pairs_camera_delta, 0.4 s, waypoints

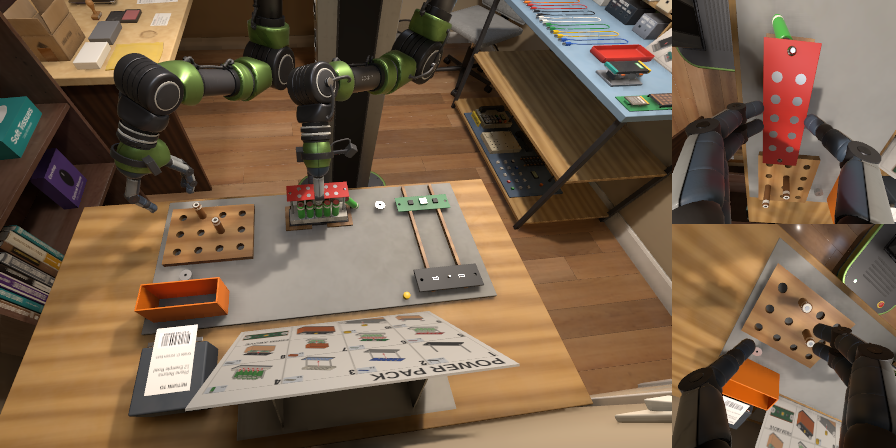R -358 -62 652, -3 55 84, 69 -59 41, 64, tips 0 -41 146, 12 40 147, -12 39 147. L -45 -83 724, -5 53 84, 13 84 -53, 44, tips 0 31 146, 12 -30 147, -12 -30 147. Base. Camera 688, 3 -55 -84

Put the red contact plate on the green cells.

R: grip=+1 thumb thumb_x=+0 thumb_y=+0 thumb_z=+0 index index_x=+0 index_y=+0 index_z=+0 middle middle_x=+0 middle_y=+0 middle_z=+0 | L: position x=+0 y=+6 z=+9 grip=-15 thumb thumb_x=+0 thumb_y=-5 thumb_z=-1 index index_x=+0 index_y=+5 index_z=-1 middle middle_x=+0 middle_y=+5 middle_z=-1 | base forward=+0 left=+0 turn_left=+0.0
